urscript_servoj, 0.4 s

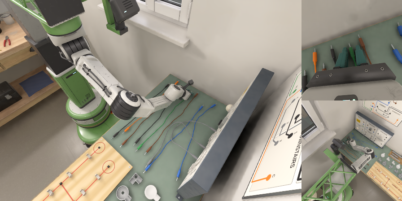R joints 11 81 -130 94 -2 -10 -95, 767 419 882, 15 75 -64, 98 -19 0, 26. Torso joints 474. Base. Camera 994 -226 1691, -39 43 -81, 76 65 -2
servoj([0.1904, 1.4070, -2.2699, 1.6339, -0.0397, -0.1691, -1.6585])
rq_move(185)
set_torso([0.474])
set_base([0.000, 0.000, 0.0000])

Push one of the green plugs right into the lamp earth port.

servoj([0.1899, 1.3915, -2.2685, 1.6206, -0.0458, -0.1657, -1.6633])
rq_move(255)
set_base([0.000, 0.000, 0.0002])
